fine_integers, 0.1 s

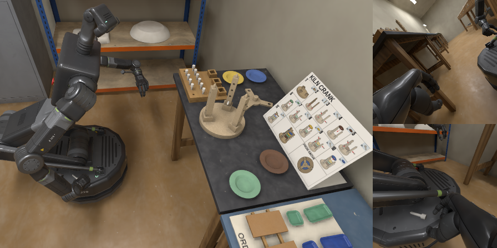R -13 -242 302, -37 41 -83, 74 68 0, 20, tips 15 22 125, 15 69 126, 6 44 75, -10 40 66, -21 39 60. L 400 323 451, 12 -46 -88, -22 85 -47, 21, tips 15 -29 125, 23 -65 125, 6 -65 125, -10 -40 66, -21 -39 59. Base. Camera 305 -1085 1669, 21 65 -73, 97 -20 11
-1334,-24240,30182,-10407,-23700,-3128,1974,1497,2172,12455,1495,6909,12561,643,4383,7453,-962,3991,6582,-2124,3892,5953,39955,32286,45148,-3802,29630,-7456,2086,1491,-2884,12479,2325,-6458,12508,643,-6484,12546,-969,-4024,6600,-2149,-3894,5938,0,0,0

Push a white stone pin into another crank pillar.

-1494,-23646,29677,-10251,-23810,-2966,1187,1495,2510,12405,1537,6265,12457,641,4384,7359,-967,3988,6592,-2059,3898,5897,39967,32288,45138,-3810,29644,-7463,2100,1496,-2890,12480,2327,-6459,12506,642,-6496,12551,-973,-3947,6596,-2133,-3893,5940,-7,0,-1
